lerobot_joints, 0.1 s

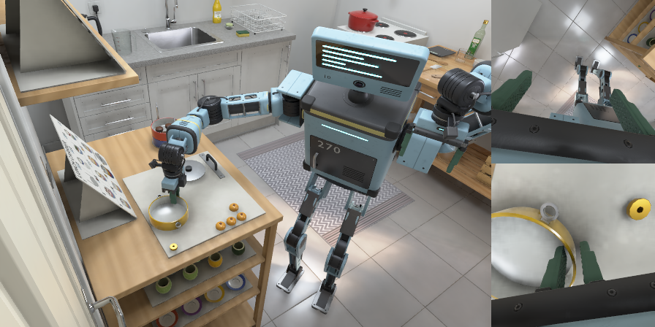R joints 94 60 -74 78 -99 88 86, 542 -466 37, 0 0 -100, -94 -35 0, 21. L joints 18 140 40 105 147 -97 41, 341 266 434, 0 0 -100, 0 -100 0, 110. Torso joints 440. Base. Camera 1240 226 970, -69 -39 -62, -53 84 6
{"right_j1.pos": 94.0, "right_j2.pos": 59.8, "right_j3.pos": -73.7, "right_j4.pos": 77.5, "right_j5.pos": -99.3, "right_j6.pos": 87.7, "right_j7.pos": 85.9, "right_grip.pos": 19, "left_j1.pos": 17.8, "left_j2.pos": 140.4, "left_j3.pos": 39.6, "left_j4.pos": 105.5, "left_j5.pos": 146.7, "left_j6.pos": -96.7, "left_j7.pos": 40.5, "left_grip.pos": 100, "t1.pos": 439.9, "forward.pos": 0.0, "left.pos": 0.0, "turn_left.pos": 0.0}

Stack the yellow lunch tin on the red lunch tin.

{"right_j1.pos": 94.0, "right_j2.pos": 59.7, "right_j3.pos": -73.7, "right_j4.pos": 77.7, "right_j5.pos": -99.3, "right_j6.pos": 87.7, "right_j7.pos": 86.1, "right_grip.pos": 0, "left_j1.pos": 17.8, "left_j2.pos": 140.4, "left_j3.pos": 39.6, "left_j4.pos": 105.4, "left_j5.pos": 146.7, "left_j6.pos": -96.7, "left_j7.pos": 40.5, "left_grip.pos": 100, "t1.pos": 439.9, "forward.pos": 0.0, "left.pos": -0.2, "turn_left.pos": 0.0}
